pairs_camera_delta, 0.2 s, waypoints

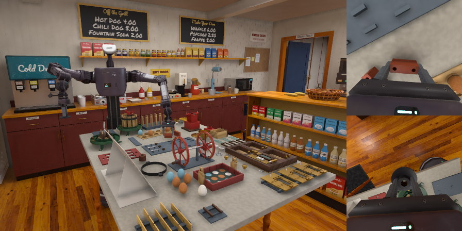R -816 -9 1605, 1 98 22, -22 -21 95, 33. L -45 170 1918, 1 98 22, -100 1 1, 71. Base. Camera 621, -1 -98 -22

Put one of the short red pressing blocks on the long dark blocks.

R: position x=+0 y=-1 z=+0 rotation rx=-0.2 ry=+0.0 rz=-0.1 grip=-33 | L: position x=+1 y=-1 z=-1 rotation rx=-0.1 ry=+0.2 rz=-0.1 grip=-10 | base forward=+0 left=+0 turn_left=+0.0
